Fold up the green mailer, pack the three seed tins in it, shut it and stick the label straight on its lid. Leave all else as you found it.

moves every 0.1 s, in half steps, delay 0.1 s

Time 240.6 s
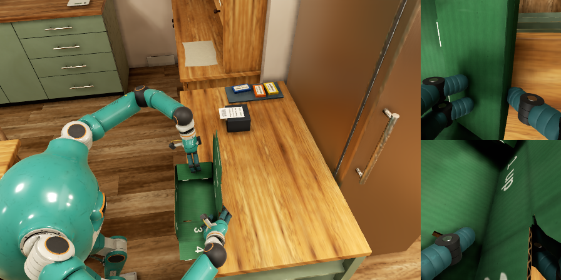C545 R497758407502546589583449524031t500477645i512524647m488524647e446728299 L478746456515597479496522598032t500523645i512471645m488477645e421707524

Ri500496499 L504496509472504497500
L500498507467506497500e458510531
L500500507465506496500t500496499m500502500
L500500507465504496500t500496499
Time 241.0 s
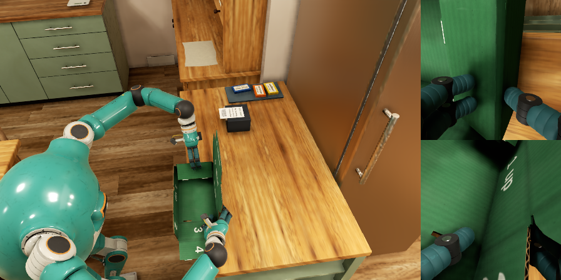C545 R497758407502546589583450525031t500476645i512524646m488524647e446728299 L478745458515590459499541591025t500521645i512478646m488480645e414710529

L500500507466504498500i500502500
L502500504479504499500t500504501i500498501m500496501
Lt500505501
Rt500485503 L501500498498500499500t500506501
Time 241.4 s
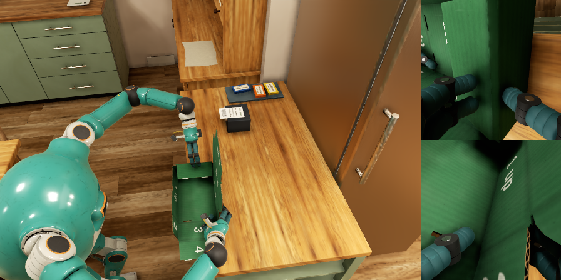C545 R497758407501546589583450525031t500476645i512524646m488524647e446728299 L478744459515578440503560580023t500520645i512479646m488481645e407714533

Lt500504500
L502504501
hold
hold
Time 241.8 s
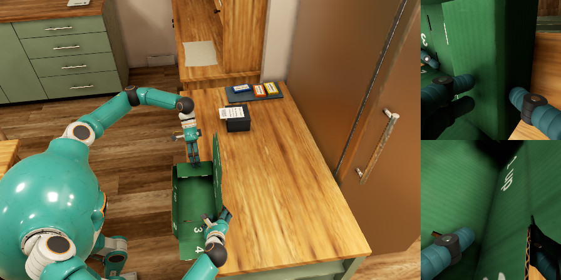C545 R497758407501546589583450525031t500476645i512524646m488524647e446728299 L478744459516578439503561579032t500526646i512477647m488477646e406714534

Ri500497500 Lt500499500
L502504501
Rt500486503 Lt500498500
hold
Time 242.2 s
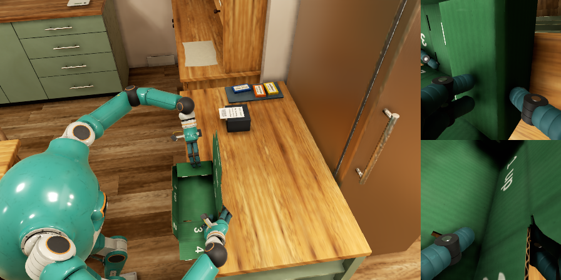C545 R497758407501546589583450525031t500476645i512524647m488524647e446728299 L478744459516578439503561579032t500526645i512477647m488477646e406714534

Ri500498499 Lt500498500
hold
L501506498506498501500
L502514497520498502500t500498500
L501518494528496503500
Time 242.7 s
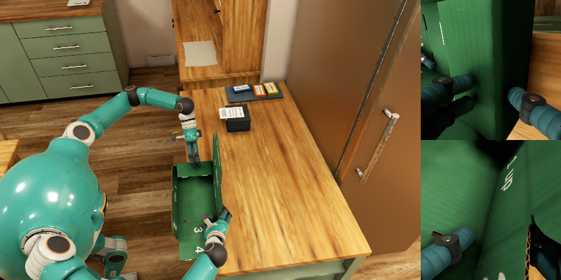C545 R497758407501546589583450525031t500476645i512524647m488524647e446728299 L478745459516580442502558581030t500524646i512477647m488477646e407714533

L503522495530496504500
L504522498528496503500t500501500
L504524498527496502500t500501500i500505500
Rt500486503 L503526499522496502500i500507500
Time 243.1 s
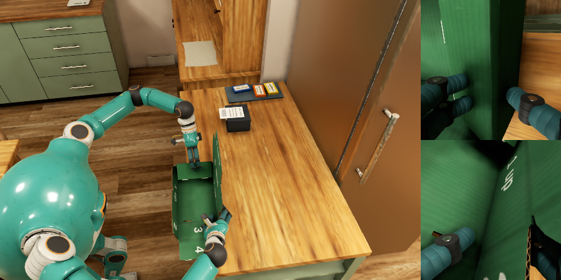C545 R497758407502546589583449525031t500476645i512524647m488524647e446728299 L478747458516590459499541591033t500524646i512472647m488476646e412711530

L502526501i500509500
Li500510500m500502501
Li500511500m500503501
Li500512499
L502516504502500504500t500510500i500502500m500492500
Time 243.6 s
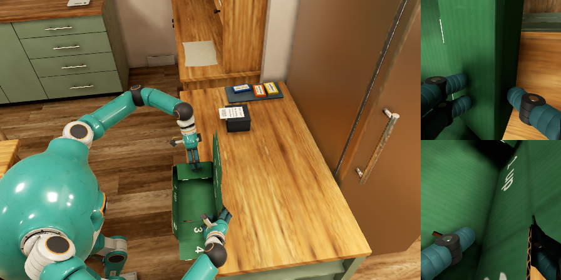C545 R497758407502546589583449525031t500477645i512524647m488524647e446728299 L478747458517592464498536593034t500524646i512471647m488475647e415710528

L501500503496502502500t500519500i500491500m500481499
Ri500497499 L496474502500502500500t500523500i500482500m500473499
L488448505516498500500i500479499m500481499
L484438493531496502500i500486499m500491499
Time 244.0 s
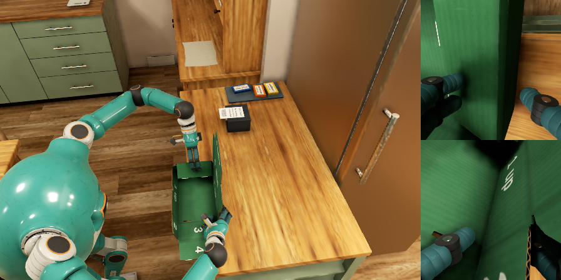C545 R497758407501546589583450525031t500476645i512524647m488524647e446728299 L478745458515591463499538592061t500540646i512464647m488460647e414709529

L482444471539494505500i500494500m500499500e551442453
L482460452539494505500i500499500e564450436
L484476437536494503500e566458425
L486492429533496503500i500501500e560454419
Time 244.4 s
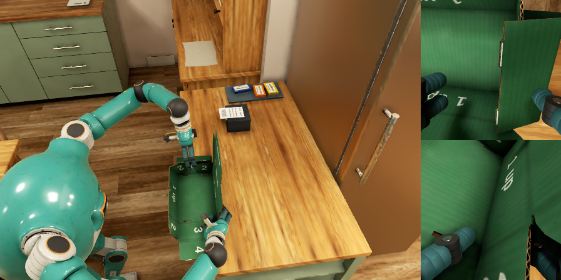C545 R497758407501546589583450525031t500476645i512524646m488524647e446728299 L473733453514598488494513599080t500549646i512451647m488452646e424698519

Rt500485503i500497500 L487496425531496502500e553438411
Re501506503 L489500440522496502500e534448427
L496500472512498500500
L500502496502500501500
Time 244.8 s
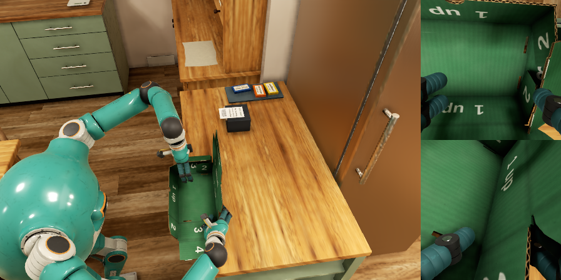C545 R497758407501546589583450525031t500476645i512524647m488524647e446728299 L470731439513599511491491599080t500549646i512452647m488452647e435687502

hold
Ri500497499
hold
hold
hold
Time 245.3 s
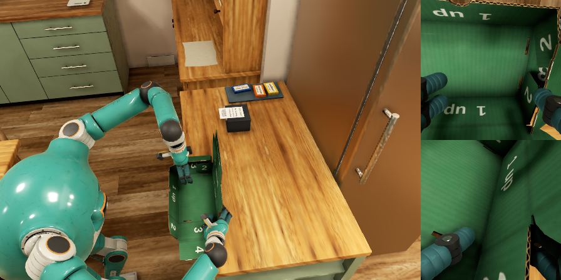C545 R497758407501546589583450525031t500476645i512524647m488524647e446728299 L470731438513598511491490599080t500549646i512452647m488452647e436687501

L503500499
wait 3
R499520502498500499500 L496498523481478505500t500509500i500492500m500491500
L489494542462458510500t500515500i500485500m500485500
R497520501498500496500 L484494554454450510500t500513500
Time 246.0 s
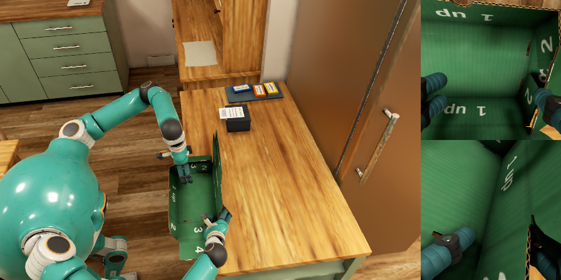C545 R497758407501546589583449525031t500476645i512524647m488524647e446728299 L469731439511599507485495599083t500550646i512450647m488450647e434687504

L483496553453448512500t500508500
L483496548453448512500
L484500542456448511500
Rt500486503 L487508534459444510500e417506562
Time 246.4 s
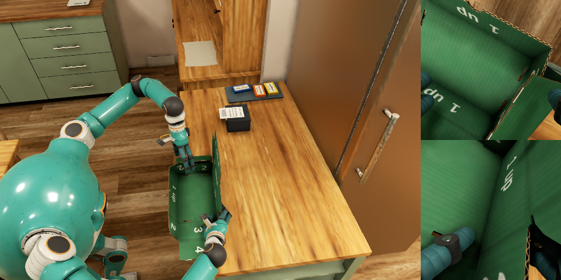C545 R497758407502546589582448525031t500476645i512524647m488524647e446728299 L466729449507597475449524582109t500563646i512437647m488437647e419692523

L489516526462442510500
L490522520463442511500
L492524518465442512500
L491524515463442511500
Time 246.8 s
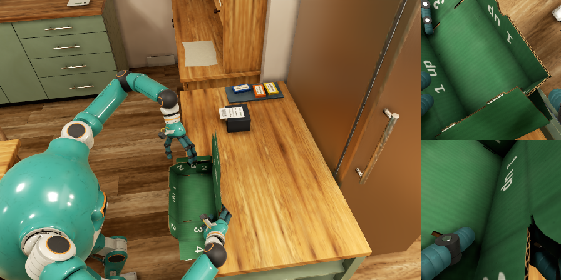C545 R497758407502546589582448525031t500476645i512524647m488524647e446728299 L463732455516587453419539543110t500564646i512437647m488437647e401694535

Rt500486502 L489522514464442509500
L488522516464442509500
Ri500498499 L491524515465446507500
L495528509477468496500
